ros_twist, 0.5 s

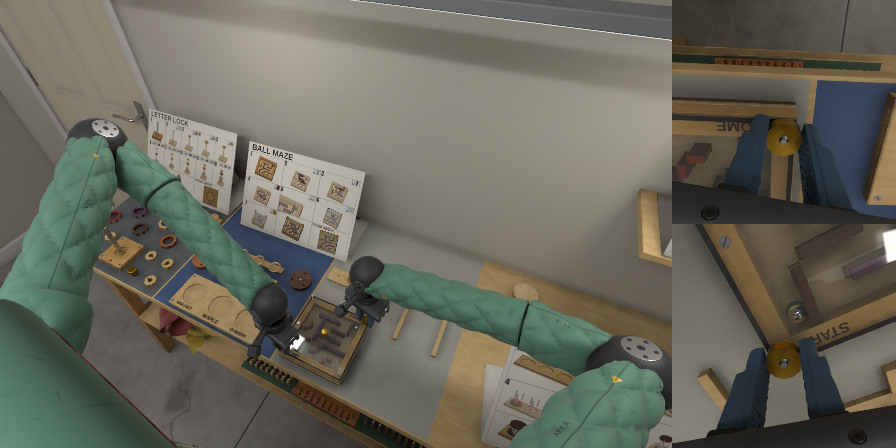R 632 -10 50, 0 0 -100, 20 98 0, 24. L 462 157 49, -1 0 -100, 18 98 0, 24. Base. Camera 148 -209 989, 59 34 -73, 47 -88 -4

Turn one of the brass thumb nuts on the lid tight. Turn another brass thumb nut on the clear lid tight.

right_twist: {linear: {x: 0.000, y: -0.002, z: -0.001}, angular: {x: 0.00, y: 0.01, z: -1.59}}
right_gripper: {position: 0.000}
left_twist: {linear: {x: 0.001, y: -0.001, z: 0.000}, angular: {x: -0.01, y: 0.00, z: -1.59}}
left_gripper: {position: 0.000}
cmd_vel: {linear: {x: 0.000, y: 0.000}, angular: {z: 0.000}}
